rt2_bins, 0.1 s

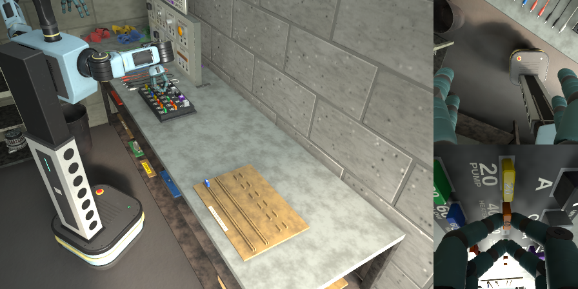R 462 -198 916, -17 -42 -89, 87 -49 6, 1, tips 18 -7 130, 19 10 130, -19 5 130, -19 -4 130. L 401 272 1261, 0 0 -100, 0 -100 0, 112, tips 19 66 131, 19 -66 131, -19 -66 131, -19 66 131. Base. Camera -776 -1250 1828, 68 39 -63, 50 -86 1

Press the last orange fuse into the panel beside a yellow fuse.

0 127 128 125 128 128 128 255 128 128 128 128 128 128 128 128 128 128 128 128 128 128 128 128 128 128 0 128 128 128 128 128 128 128 128 128 128 128 128 128 128 128
